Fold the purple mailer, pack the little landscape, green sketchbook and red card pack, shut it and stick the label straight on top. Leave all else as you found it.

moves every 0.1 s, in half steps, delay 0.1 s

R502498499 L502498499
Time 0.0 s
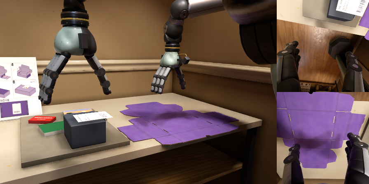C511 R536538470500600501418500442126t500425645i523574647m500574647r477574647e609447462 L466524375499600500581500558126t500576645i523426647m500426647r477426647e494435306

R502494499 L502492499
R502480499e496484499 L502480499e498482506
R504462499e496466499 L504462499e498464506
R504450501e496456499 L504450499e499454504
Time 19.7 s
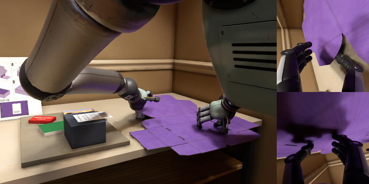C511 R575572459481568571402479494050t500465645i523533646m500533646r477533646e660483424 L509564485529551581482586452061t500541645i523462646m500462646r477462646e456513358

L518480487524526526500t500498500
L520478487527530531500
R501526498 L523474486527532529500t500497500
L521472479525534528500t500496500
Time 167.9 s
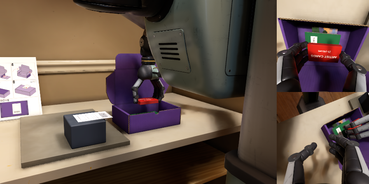C511 R556539492478587456404472494033t500474645i523525646m500525647r477525647e619451469 L512552474500600500413500451084t500555645i523453646m500453646r477453646e468452420

L497582497
L499540498t500486500i500508500m500508500r500508500
L501514496t500495500i500503500m500503500r500503500
Lt500501500i500499500m500499500r500499500
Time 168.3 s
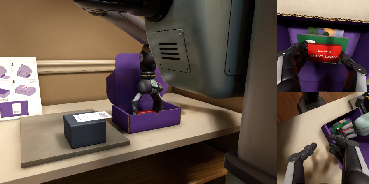C511 R556539493478587456404472494033t500474645i523525646m500525647r477525647e619451469 L511566474500600500413500451084t500555645i523453646m500453646r477454646e469462422

hold
Li500499500m500499500r500499500
Lt500500501i500498500m500498500r500498500
Lt500502500i500496500m500496500r500496500
Lt500505500i500491500m500491500r500491500
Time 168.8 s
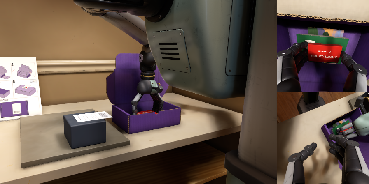C511 R556539492478587456404472494033t500474645i523525646m500525647r477525647e619451469 L511566474500600500413500451088t500558645i523452646m500452646r477452646e469462422

Lt500506500i500486500m500486500r500486500
Lt500503500i500487500m500487500r500486500
Lt500500501i500490500m500490500r500490500
L499500496t500498500
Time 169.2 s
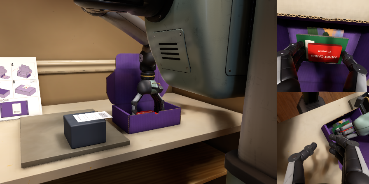C511 R556539492478587456404472494033t500474645i523525646m500525647r477525647e619451469 L511566474500600500413500451105t500562645i523439646m500439646r477438646e469462422

L499496496i500498500
L499472496i500501500m500500501r500501500
L501448496t500495501i500502501m500502501r500502501
L499458498t500489501i500506501m500507501r500507501
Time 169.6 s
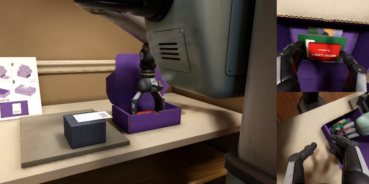C511 R556539493478587456404472494033t500474645i523525646m500525647r477525647e619451469 L511563474500600500413500451107t500560645i523436646m500435647r477436646e468461421

L499482496t500502500i500502500m500501500r500502500
L499496498t500504500i500504500m500503500r500504500
Lt500505500i500501500m500500499r500501500
Lt500494501i500504501m500504501r500504501
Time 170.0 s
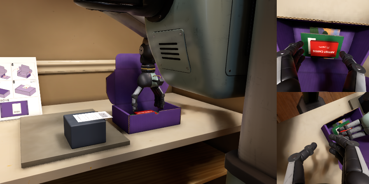C511 R556539492478587456404472494033t500474645i523525646m500525647r477525647e619451469 L511559474500600500413500451102t500558646i523440647m500439647r477440647e468458421

Lt500501500i500501500m500501500r500501500
L499498496t500498500i500502500m500502500r500502500
L497498495t500494500i500504500m500504500r500504500
Lt500503499i500499499m500498499r500499499
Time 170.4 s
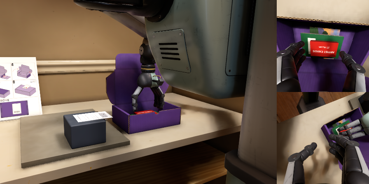C511 R556539492478587456404472494033t500474645i523525646m500525647r477525647e619451469 L511559474499600500413500451098t500557646i523443647m500442647r477443647e468458421

Lm500499500
hold
Li500499500r500499500
R499478498489508503500t500502500i500497500m500497500r500497500 L497496497504500501500t500497499i500504500m500503499r500504500
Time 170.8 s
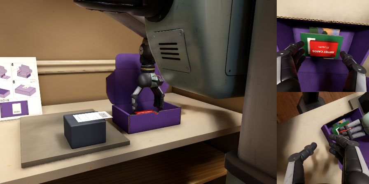C511 R556539492478587456404472494033t500474645i523525646m500525647r477525647e619451469 L511559474500600500413500451100t500559645i523442646m500441647r477442646e468458421

R498444499469522508500t500505498i500498499m500497499r500498499e474486503 L491492493509502507500t500493499i500508500m500507499r500508500
R493422502455532512500t500502500i500499500m500498500r500499500e466478503 L488490492512502510500t500490500i500511500m500509500r500511500
R490420507450538515500t500503499i500499500m500498499r500499500e468484503 L486490492514500510500t500490500i500512500m500510500r500512500
R488438507450538515500t500507498i500497499m500496499r500496499e474500503 L488492492514500510500i500512500m500511500r500512500
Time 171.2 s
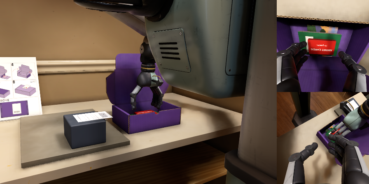C511 R555526493463573442407467518028t500477644i523523646m500523647r477523646e616448469 L509558473495600507413498451086t500552645i523450646m500448646r477450646e466456420

R485452508448536516500t500500501i500501500m500499500r500500501e487522509 L488490492514500510500t500495500i500512500m500512500r500512500
R482468512448536516500t500498501i500500501r500500501e502546509 L488490492514500510500t500495500i500512500m500512500r500511500
R474478519448538514500m500502501r500501501e516568511 L487490494514500510500t500493500i500505500m500506500r500505500e504482495
R463484529448536514500e514584510 L488490492514500510500t500492500i500505500m500505500r500505500
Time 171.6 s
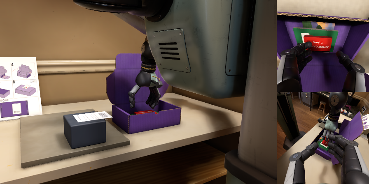C511 R551516496439543433421472554025t500478645i523523647m500521646r477522647e615452470 L507556472487598517413497451067t500546645i523464646m500462646r477464646e464453419

R455488539448538516500t500499500i500499500e499598512 L486490492513502512500t500491500m500504500
R448492545450538515500e479600509 L486492492513502512500t500497500i500502500m500502500r500502500
R439496553450538515500e470604504 L487492494514500510500t500487498i500508499m500508499r500508499
R438498534459530513500e475592501 L488490492514500510500t500498500i500501500m500502500r500501500
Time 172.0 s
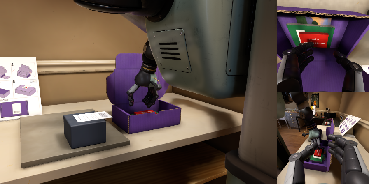C511 R540513506419511443442491581028t500476645i523522647m500522647r477522647e616470472 L504554471479594527413494451056t500539645i523467646m500465646r477467646e465449418

R444502499479516507500e491570493 L486490492514500510500t500498500i500501500r500501500
R447500474e505554491 L491504493510500507500t500500501i500497501r500497501
R449498467500502500500e510550488 L499530496505500504500
R460498474t500503500i500496500m500496500r500495500e507540490 L504544499
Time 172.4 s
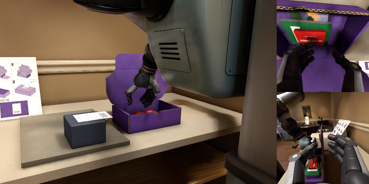C511 R527513507413500450450500587028t500476645i523522647m500522647r477522647e614486471 L502554471474590535413493451050t500535645i523468647m500468646r477468647e466448418

R481498486t500505500i500494500m500494500r500494500 L504540501i500499500m500499500
Rr500494500 L502524501
Rt500505500i500494500m500494500r500494500
Rt500505500i500494500m500494500r500494500 L497512495i500495502
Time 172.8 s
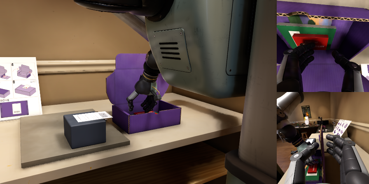C511 R524513504413500451451500587019t500480645i523517647m500517647r477517647e616491469 L503560472474590536413494451049t500534645i523471645m500467646r477467647e468453420

R497498497t500505500i500494500m500494500r500494500 L497512495
R500498492514500508500t500505500i500494499m500494499r500493499 Li500493503
R507500481538500521500t500505500i500494499m500494499r500493499e539514486 Li500492503
R514502473552500529500t500505500i500494500m500495500r500494500e552518479 Li500491504
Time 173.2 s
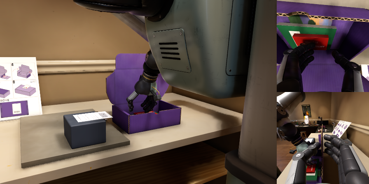C511 R524513504413500451451491587007t500486645i523510647m500510647r477510647e617492469 L503560472474590536413495451050t500534645i523471645m500467646r477467647e468453420

R515504471557502533500t500505500m500495500r500495500e550520479 Li500490504
R512506474559502534500t500501499i500499499m500501500r500500499 Li500490504
R508510479560500532500t500512494i500492496m500496498r500495497 Li500489504
R505516483560500532500t500523487i500484492m500490495r500490495 Li500488503
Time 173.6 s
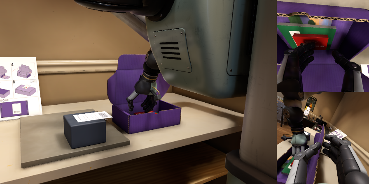C511 R527514498413500451460444572002t500486646i523513648m500507646r477505646e628496464 L503560472474590536413495451050t500534645i523471646m500467646r477467647e467453420

R504518485559500534500t500530482i500476489m500486493r500486493 Li500487503
R503524488559502534500i500474488m500486493 Li500487503
R502526492562502532500i500474488m500484492 Li500486503
R502528494560502532500r500491495
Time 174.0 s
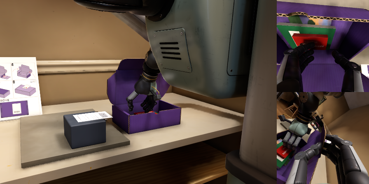C511 R529517495413499451479411540000t500491644i523513648m500506646r477500644e633496462 L502560471474590536413495451050t500534645i523470646m500467646r477467647e467453420

R501530496560500532500r500488494 Li500485503
R501532498560500532500t500525484i500478489
R498530499558502531500t500525485i500480490r500485493 Li500484503
R498530501560502532500
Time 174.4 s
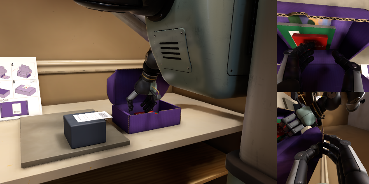C511 R529521495413499451503400496000t500491643i523509647m500506646r477503645e635495461 L502560471474590536413495451050t500534645i523469646m500467646r477467647e467453420

R496530505560500532500r500483492 Li500484503
R494530507558500529500 Li500483503
R493530510558500529500
R493526509545500523500t500524485r500482490 Li500483503
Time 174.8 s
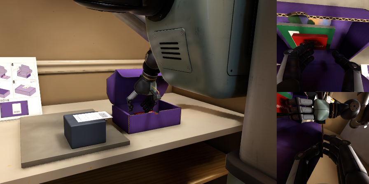C511 R528525496413499451527416453000t500492644i523509647m500506646r477504645e634494462 L502560471474590535413495451050t500534645i523469646m500467646r477467647e467453420

R496520505521500508500 Li500482502
R498512499490500491500
R502502494460500474500
R505496491440498464500t500513493i500491496m500491496r500490495 Li500482502
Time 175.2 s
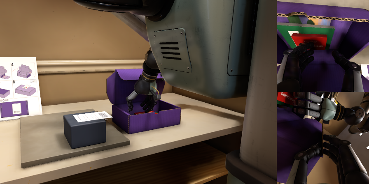C511 R528526496413499452530421447000t500492644i523508646m500506646r477504645e634494462 L502560471474590535413495451050t500534645i523468646m500467646r477467647e467453420

R503490490432498460500t500501500i500501500m500499500r500499500
R502492494447498468500t500499500m500501500r500499500
R499498496472498482500i500502500r500499500
R520502510t500499499i500501500m500500499r500499499 Li500482502
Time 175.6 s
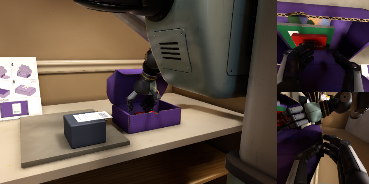C511 R529523495413499452510402483001t500490644i523510647m500508647r477507646e635495461 L502560471475590535413495451050t500534645i523468646m500467646r477467647e467453420

R563504535i500501500m500500499 L501514498
R573502542t500495500i500505499m500504499r500502498 Li500482502
R541498524t500490501i500508500m500509500r500509500
Rt500487501i500511500m500512501r500514501
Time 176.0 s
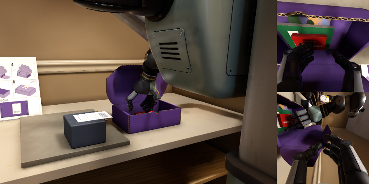C511 R540524501413500451508402485005t500488644i523512646m500511646r477508645e636491462 L502560471475590535413495451050t500534645i523467646m500467646r477467647e467453420

Rt500486501i500512500m500513501r500516502
Rt500486501i500512500m500513501r500515501
Rt500489500i500510500m500511500r500511500
Rt500493500r500507500
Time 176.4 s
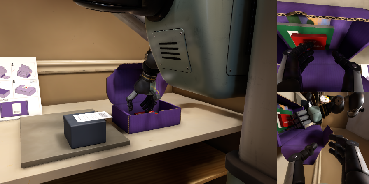C511 R540523501413500451508401485034t500473645i523526647m500525647r477525647e636491462 L502560471475590535413495451050t500534645i523467646m500467646r477467647e467453420

hold
R503500503506498500500 L501516498
R521502514530494496500 L501520498i500482503
R538502526550490492500 L501524498
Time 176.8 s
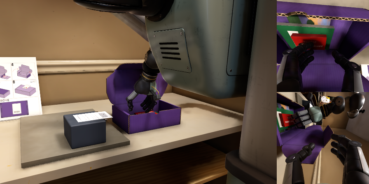C511 R541524502413503450508402481044t500468645i523530647m500531647r477530646e636490462 L502560471475590535413495451050t500534645i523467646m500467646r477467647e467453420

R543500531557488489500
R537504531559486490500
R527508529559486492500
R518512526558486494500
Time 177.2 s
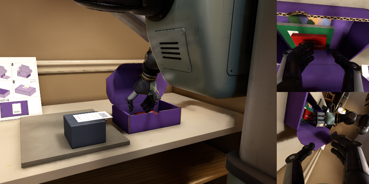C511 R550525508419530449506419442045t500468645i523531647m500531647r477530646e634472466 L502560472475590536413496451050t500534645i523467646m500467646r477467647e467453420

R508518529556484499500
R499524539555482505500
R488530549554480509500
R483536553555480512500
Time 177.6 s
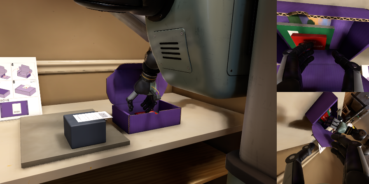C511 R552530516424549456517450415045t500468645i523531647m500531647r477530646e629463467 L502560472476590536413496451050t500534645i523467646m500467646r477467647e466453420

R479540552555480512500
R477544552554482509500
R471556556554484509500
R464564546545486509500
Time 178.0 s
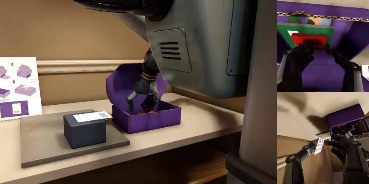C511 R547539529426558467533489406045t500468645i523531647m500531647r477530646e620466471 L502560472476590536413496451050t500534645i523467646m500467646r477467647e466453420

R445554505529490506500
R441534466514496502500
R469512448509496496500
R503498445510492493500 Li500482504
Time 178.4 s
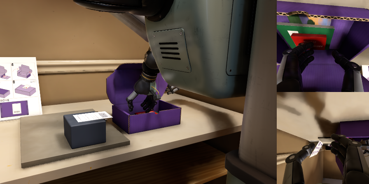C511 R537549528426562473540508409045t500468645i523531647m500531647r477530646e614471472 L502560472476590536413496451050t500534645i523466646m500467646r477467647e466453420

R517488447514484487500e526450491
R510480443520476483500e511438491
R495466436528466475500r500502500e491416489
R482452430535456466500r500503501e470406487
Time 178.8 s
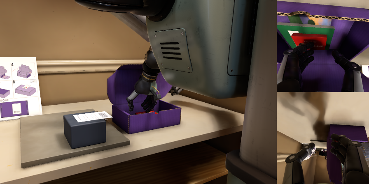C511 R541547517437572473554516417045t500468645i523531647m500531647r477529646e620459470 L503560472476590536413496451050t500534645i523467647m500467646r477467647e466453420

R469444433540450462500e448410487
R456440442543446458500e427418487
R442444450546444457500e403434489 Li500483502
R438452462540450462500r500502500e399452490
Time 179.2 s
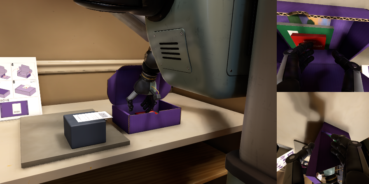C511 R534536504469593482584518449045t500468645i523531647m500531647r477531647e611440467 L502560472476590536413496451050t500534645i523466647m500467646r477467647e466453420

R461472476521472477500e435478494
R492488498510492495500t500498500i500502500m500502500r500501499e486496498 Li500484502
R524490526514500508500e545512502 Li500485502
R546484544523500515500t500498500r500499499e584526503 Li500486502
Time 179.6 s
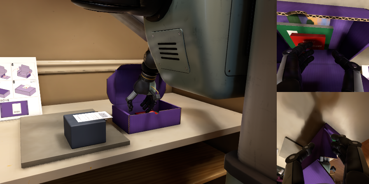C511 R529531502483598495594514468046t500468645i523531647m500531647r477535647e600434466 L502560472476590536413497451050t500534645i523465647m500467646r477467647e466453420

R555484553529502516500e601530498
R547486547527502514500r500498500e585526493 Li500486503
R524490526e547516495 Li500486503
R504498507503500503500e513508499
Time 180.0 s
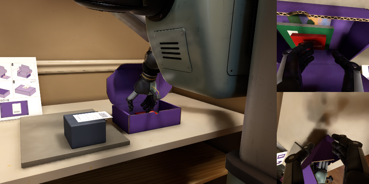C511 R539527512473595513591530472048t500466645i523532647m500532647r477533646e619439465 L503560472476590536413496451050t500534645i523466646m500467646r477467647e466453420

Li500486503
R498500499
L500510494497508510500t500498500i500497502m500502500r500502500
L501468488493532517500t500497499i500500501m500501500
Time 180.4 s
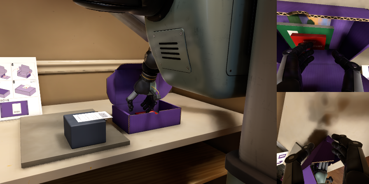C511 R539527513472595513591531472048t500466645i523532647m500532647r477533647e621440465 L502560472476590536413496451050t500534645i523465647m500467646r477467647e466453420

L503434476491556523500t500491498i500505499m500504500r500505499
L493428459491564523500t500486496i500511497m500507499r500507498
R500494492502500499500 L476450433490564520500t500501500i500504499m500501500r500499500e459438463
L450466413491564518500r500498500e431444449
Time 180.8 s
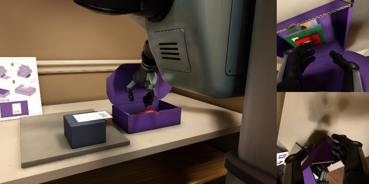C511 R540528513472595513591531472048t500466645i523532647m500532647r477533647e621440465 L502549466478589540402481489036t500525643i523470646m500472646r477473646e464443416

L426472408491564518500r500497501e409454434
L414472421491562516500t500504501e395464418
L409468439491562516500e387472399
L404464450491564518500e386482382
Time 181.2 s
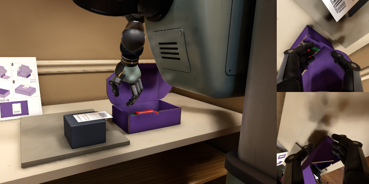C511 R539527513473595514591530472048t500466645i523532647m500532647r477533647e621439465 L486542448486589543412469536044t500532644i523470646m500470646r477470647e445432402

L407462461491566518500e392500376
R499498498 L422460482491564518500e407518388
L433458510491564518500e439520416
L434456550491564518500e466520453
